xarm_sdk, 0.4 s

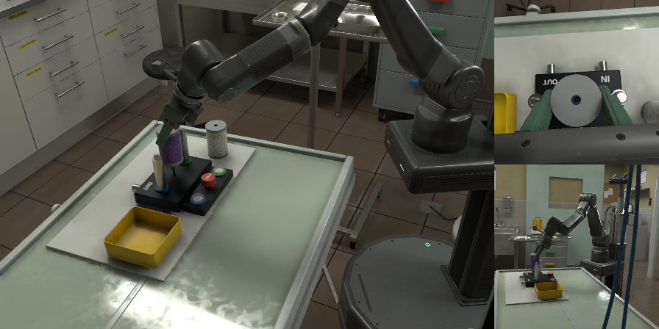R 777 116 161, 45 -21 -87, -41 -91 0, 56. Camera 633 1154 783, -3 -82 -57, -100 6 -4
arm.set_servo_cartesian([777.3, 116.0, 160.7, 179.7, -29.9, -23.8])
arm.set_gripper_position(432)

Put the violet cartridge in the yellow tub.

arm.set_servo_cartesian([778.8, 123.3, 244.3, 180.0, -29.9, -23.2])
arm.set_gripper_position(387)
